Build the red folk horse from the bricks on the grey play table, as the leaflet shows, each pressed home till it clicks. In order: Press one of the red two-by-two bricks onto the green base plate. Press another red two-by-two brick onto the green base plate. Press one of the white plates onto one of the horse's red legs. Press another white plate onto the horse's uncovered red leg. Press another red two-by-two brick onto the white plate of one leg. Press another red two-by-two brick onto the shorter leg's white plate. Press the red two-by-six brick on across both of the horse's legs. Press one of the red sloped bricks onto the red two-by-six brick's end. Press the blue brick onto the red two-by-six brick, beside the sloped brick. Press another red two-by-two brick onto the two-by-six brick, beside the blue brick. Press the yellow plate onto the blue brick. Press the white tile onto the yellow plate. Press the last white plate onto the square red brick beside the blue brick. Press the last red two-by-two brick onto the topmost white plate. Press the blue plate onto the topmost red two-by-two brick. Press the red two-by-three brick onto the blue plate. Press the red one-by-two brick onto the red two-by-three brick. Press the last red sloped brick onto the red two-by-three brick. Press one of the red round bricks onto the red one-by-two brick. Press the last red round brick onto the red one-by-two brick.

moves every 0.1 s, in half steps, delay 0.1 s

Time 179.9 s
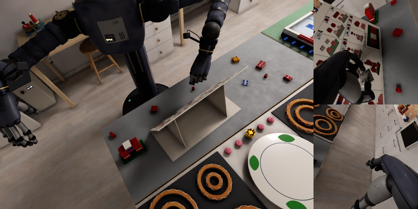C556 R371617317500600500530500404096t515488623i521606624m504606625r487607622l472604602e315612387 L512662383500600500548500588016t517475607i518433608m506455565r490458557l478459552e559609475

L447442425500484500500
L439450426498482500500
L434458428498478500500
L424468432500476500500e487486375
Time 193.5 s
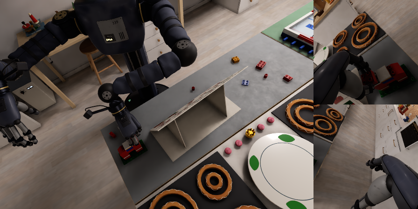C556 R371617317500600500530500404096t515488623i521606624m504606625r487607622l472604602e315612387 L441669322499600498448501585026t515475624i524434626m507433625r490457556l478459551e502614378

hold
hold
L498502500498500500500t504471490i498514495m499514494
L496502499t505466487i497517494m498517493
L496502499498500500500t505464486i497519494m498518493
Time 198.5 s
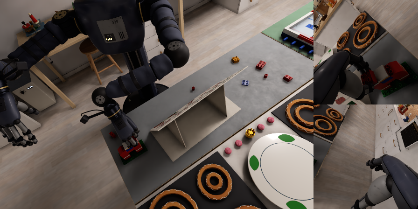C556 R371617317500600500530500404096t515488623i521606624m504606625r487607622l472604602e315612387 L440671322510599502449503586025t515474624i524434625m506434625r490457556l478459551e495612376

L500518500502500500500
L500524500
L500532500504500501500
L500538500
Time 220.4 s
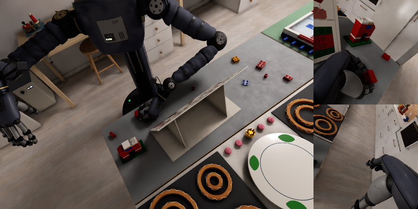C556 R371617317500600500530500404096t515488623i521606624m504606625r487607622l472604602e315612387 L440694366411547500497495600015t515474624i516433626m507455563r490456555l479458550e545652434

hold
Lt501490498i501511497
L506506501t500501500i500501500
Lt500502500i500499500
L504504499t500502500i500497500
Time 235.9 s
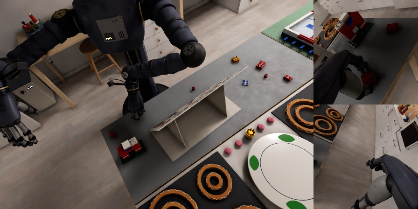C556 R371617317500600500530500404096t515488623i521606624m504606625r487607622l472604602e314611387 L437695367500600500494500600027t515474624i524432625m507433625r490459564l479461558e511620382

Li499510497m499511496r500500497l501499497
Lr500500497
Ll500500498
Lr500500497l500500498
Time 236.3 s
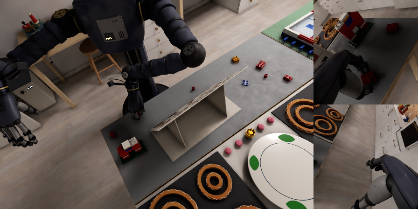C556 R371617317500600500530500404096t515488623i521606624m504606625r487607622l472604602e314611387 L437695367500600500494500600026t515474624i524433625m506433625r490460561l479460555e511620382

L500498500
L500494500r500499497l500499498
L500480500500498500500
L501462496500496500500t501480495r500499498l500499498
L503442479500490500500
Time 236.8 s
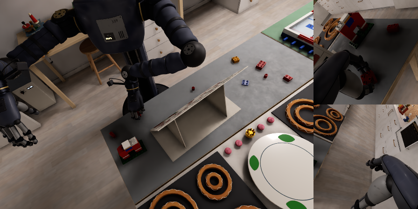C556 R371617317500600500530500404096t515488623i521606624m504606625r487607622l472604602e314611387 L437692367500600500493500600026t515474624i524433625m506433625r490459558l478459553e511618381

L504430457500482500500r500499498l500499498e501456496
L507434434500480500500e499452496
L507444418500480500500e495464497
L508452410498478500500e493474495
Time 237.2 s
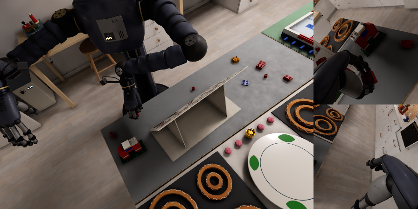C556 R371617317500600500530500404096t515488623i521606624m504606625r487607622l472604602e314611387 L438678356500600500480500598026t515474624i524433625m506433625r490458556l478458551e511609381

L509458408498478500500e485478494
L509462406498478500500e481480493
L507466408498480500500e477484491
L507474416498482500500
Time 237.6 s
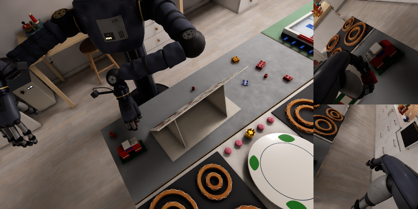C556 R371617317500600500530500404096t515488623i521606624m504606625r487607622l472604602e314611387 L440669336500600499464501593026t515474624i524433625m506433625r490458556l478458551e507605379

L506484428498484500500
L502500455498490500500
L497512480498494500500
L497512494
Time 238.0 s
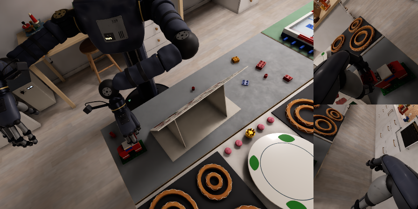C556 R371617317500600500530500404096t515488623i521606624m504606625r487607622l472604602e314611387 L440667323500600498455501589026t515474624i524433625m506433625r490458556l478458551e503606378

L500508500
hold
L500502502
L500502500
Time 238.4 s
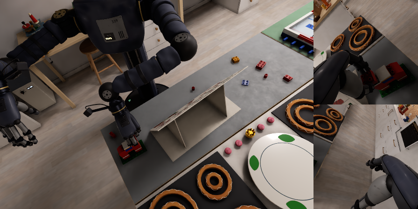C556 R371617317500600500530500404096t515488623i521606624m504606625r487607622l472604602e314611387 L440669322500600498455502589026t515474624i524433625m506433625r490458556l478458551e503607377

hold
hold
hold
L500502500500502502500t502471490i498515496m500514495r499499500
L500504498502504502500t503465486i498518494m500517493
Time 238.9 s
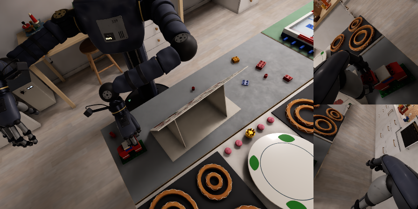C556 R371617317500600500530500404096t515488623i521606624m504606625r487607622l472604602e314611387 L440669322499600498455501589026t515474624i523433625m506433625r490458556l478458551e503607378

L500504498t503464485i498519494m499518493
L500504498500502500500
L498502500
L498502500
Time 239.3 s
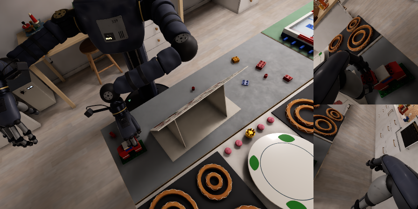C556 R371617317500600500530500404096t515488623i521606624m504606625r487607622l472604602e314611387 L440670322499600499457501590025t514474624i524433625m506433625r490457556l478458551e503607378

hold
L498502498
L498504500
L500508500
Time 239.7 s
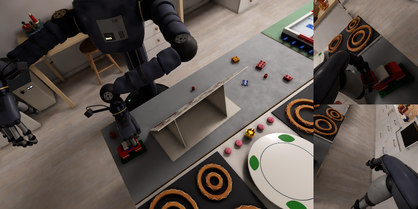C556 R371617317500600500530500404096t515488623i521606624m504606625r487607622l472604602e314611387 L440671321499600499457501590025t514473624i524433625m505433625r490457556l478458551e502608377

L500514500
L502520500502500502500
L502526500
L502528500e496508499
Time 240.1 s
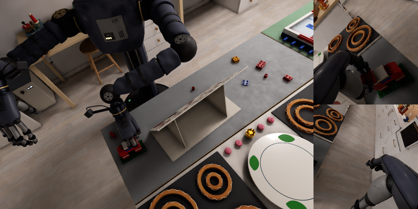C556 R371617317500600500530500404096t515488623i521606624m504606625r487607622l472604602e314611387 L440672321498600498457501590025t514474624i524434625m505434625r490457556l478458551e503609377

L500530502504500499500
L500528502
L500520502
L500512502502500500500
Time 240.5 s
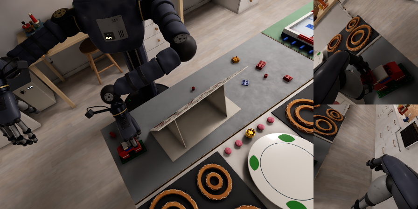C556 R371617318500600500530500404096t515488623i521606624m504606625r487607622l472604602e314611387 L440672321498600499456501590025t514474624i524434625m505434625r490457556l478458551e502608377

L500510502
hold
hold
L500508502t502481495i499509498m500510497
L500504502t500501500i500501500m500501500
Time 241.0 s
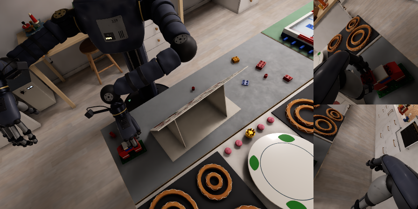C556 R371617317500600500530500404096t515488623i521606624m504606625r487607622l472604602e314611387 L440672321498600499456501590025t514474624i524433625m505434625r490457556l478458551e502608377

L500502502t500502500i500499500m500499500
L500500502t500502500i500497500m500497500
Lt500502500i500496500m500496500
L500496500t500507500i500492500m500492500r500501502l500501501
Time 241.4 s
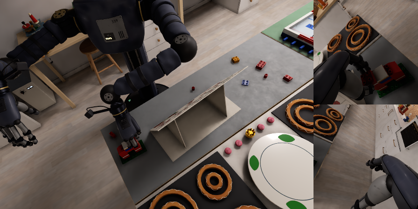C556 R371617317500600500530500404096t515488623i521606624m504606625r487607622l472604602e314611387 L440672322498600499456500590032t514477624i524430625m505430625r490457556l478458551e502608377

L500484500t500508500i500493500m500493500r500500504l501503503
L500470500t501505500r500501504l500501504
L500462500m501498500r501503504l500501503
L500460500r500502504l500499504
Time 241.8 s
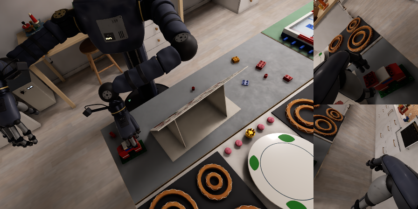C556 R371617317500600500530500404096t515488623i521606624m504606625r487607622l472604602e314611387 L440666322498600499456500590045t515484624i524423625m506424625r490459561l478460554e503605378

L500474502r500502504l501501505
Lr500500502
Lr500500502
Lt500499500
hold
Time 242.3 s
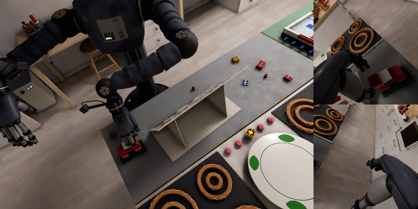C556 R371617317500600500530500404096t515488623i521606624m504606625r487607622l472604602e314611387 L440663322498600499456500590045t515484624i524423625m506423625r490460565l479461559e503604378

L500498500t500503501i499496501m499504498r500500501
Lt500512501i497486501m499520487
Lt500521500i495480500m499528471
Lt500524498i494477498m500527458
Lt500518497i494484497m501513464
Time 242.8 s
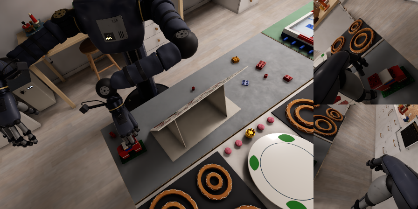C556 R371617317500600500530500404096t515488623i521606624m504606625r487607622l472604602e314611387 L440663322498600499456500590056t515499625i520406626m505448604r490460566l479461559e503604378

Lm501505482
Lm500501493
Lt500501500m500500497
hold
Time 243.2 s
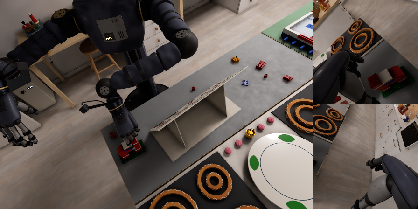C556 R371617317500600500530500404096t515488623i521606624m504606625r487607622l472604602e314611387 L440663322498600499456500590071t515512623i515395624m506457576r490460566l479461559e503604378

hold
hold
hold
L509480505498504498500t501496501i500504501e511482505
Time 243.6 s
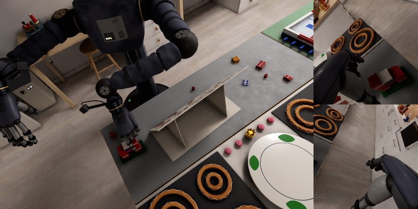C556 R371617317500600500530500404096t515488623i521606624m504606625r487607622l472604602e314611387 L440663322498600499456500590071t515512623i515395624m506456575r490460566l479461559e503604378

L518460512498508498500t500489501i500512501e526470511
L536440527500516500500t500485501i500512501e556464525
L554430539502526500500t500487498i500509499e580464539
L565424546502530500500t500489492i500509489e592466552
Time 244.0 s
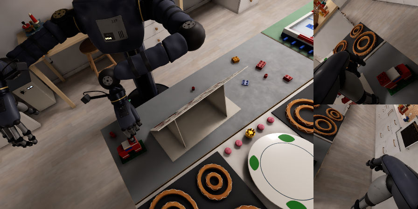C556 R371617317500600500530500404096t515488623i521606624m504606625r487607622l472604602e314611387 L447651327499600499468501595050t515497624i515409626m506456575r490460566l479461559e514597383

L567426547500530500500t500488484i500511484e591470560
L570434551500528500500t501490485i501510484e590476568
L574444554502526500500t500493493i500504496
L579454558502524500500t500494498i501505499m500500498r500499499l500500499
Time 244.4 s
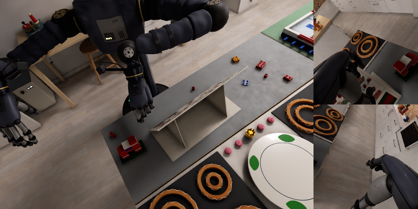C556 R371617317500600500530500404096t515488623i521606624m504606625r487607622l472604602e314611387 L462636338499600499489501599030t516484609i516422609m506456575r490460566l479461559e534592398

L583468561502524500500t500499498i500502498m500500499r500499500l501500500
L586482565500522500500t500497499i500503498
L588492565500520500500t501490497i501510496m500500498r500500498l500499498
L588502565502518500500t500500499i500500499m500500501r500500501l500500501
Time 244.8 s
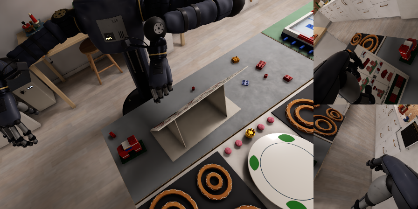C556 R371617317500600500530500404096t515488623i521606624m504606625r487607622l472604602e314611387 L481632352499600499506501600022t516479607i516427608m506456573r490460565l479461559e551596420

L586510565502516500500l500500501
L586516567502514500500
L588518565502512500500
L586520565500510500500
